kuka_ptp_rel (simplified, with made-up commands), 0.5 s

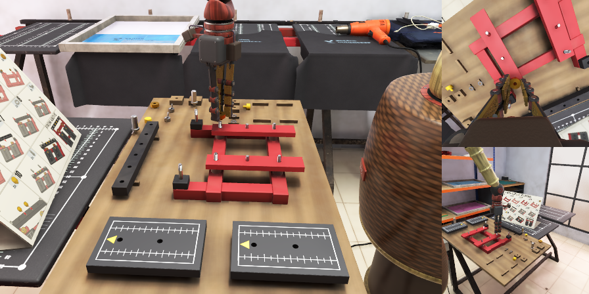R joints 5 13 37 98 1 32 -167, 539 -38 114, 0 0 -100, 31 95 0, 25. Torso joints 261. Camera 370 729 461, 18 -85 -50, -98 -21 -1

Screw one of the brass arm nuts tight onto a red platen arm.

PTP_REL {A1 -0.01, A2 0.74, A3 0.42, A4 -0.30, A5 0.01, A6 -0.86, A7 0.00}
GRIP(16.4)
